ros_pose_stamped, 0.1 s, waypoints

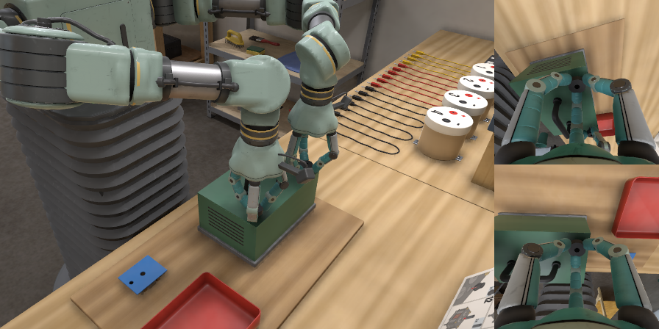R 554 -34 144, 0 -1 -100, -47 -88 1, 20, tips 0 -18 145, 15 11 146, -16 7 146. L 553 138 143, 0 0 -100, 96 28 0, 20, tips 0 19 146, 15 -8 145, -17 -9 147. Base. Camera 869 -458 632, -50 63 -60, 77 63 2
right_pose: {position: {x: 0.5539, y: -0.0337, z: 0.1438}, orientation: {x: 0.971, y: -0.240, z: 0.000, w: 0.003}}
right_gripper: {position: 0.0204}
right_thumb: {thumb_x: 0.0000, thumb_y: -0.0182, thumb_z: 0.1454}
right_index: {index_x: 0.0155, index_y: 0.0106, index_z: 0.1460}
right_middle: {middle_x: -0.0161, middle_y: 0.0072, middle_z: 0.1457}
left_pose: {position: {x: 0.5531, y: 0.1383, z: 0.1433}, orientation: {x: -0.599, y: -0.801, z: 0.001, w: 0.000}}
left_gripper: {position: 0.0204}
left_thumb: {thumb_x: 0.0000, thumb_y: 0.0186, thumb_z: 0.1459}
left_index: {index_x: 0.0151, index_y: -0.0082, index_z: 0.1454}
left_middle: {middle_x: -0.0165, middle_y: -0.0090, middle_z: 0.1467}
base: {forward: 0.0000, left: 0.0000, turn_left: 0.000}

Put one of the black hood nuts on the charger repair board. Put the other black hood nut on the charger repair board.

right_pose: {position: {x: 0.5549, y: -0.0342, z: 0.1471}, orientation: {x: 0.962, y: 0.274, z: 0.001, w: 0.000}}
right_gripper: {position: 0.0054}
right_thumb: {thumb_x: 0.0000, thumb_y: -0.0053, thumb_z: 0.1391}
right_index: {index_x: -0.0035, index_y: -0.0024, index_z: 0.1341}
right_middle: {middle_x: 0.0047, middle_y: 0.0006, middle_z: 0.1347}
left_pose: {position: {x: 0.5530, y: 0.1372, z: 0.1458}, orientation: {x: -0.127, y: -0.992, z: 0.000, w: 0.000}}
left_gripper: {position: 0.0068}
left_thumb: {thumb_x: 0.0000, thumb_y: 0.0046, thumb_z: 0.1394}
left_index: {index_x: -0.0041, index_y: -0.0033, index_z: 0.1352}
left_middle: {middle_x: 0.0039, middle_y: 0.0046, middle_z: 0.1342}
base: {forward: 0.0005, left: 0.0006, turn_left: 0.001}
